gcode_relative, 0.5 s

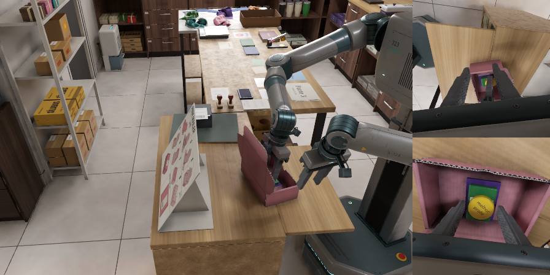R 671 21 45, 16 -1 -99, 0 100 -1, 71. L 649 237 201, 0 -31 -95, 100 -1 0, 50. Base. Camera 1200 866 938, -26 -77 -58, -94 33 -1

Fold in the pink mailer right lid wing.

T1 G91 G1 X-24.0 Y-5.6 Z67.2 A0.3 B0.0 C3.5 S70.5
T2 G91 G1 X31.8 Y-42.2 Z46.0 A6.1 B-3.1 C0.4 S50.0
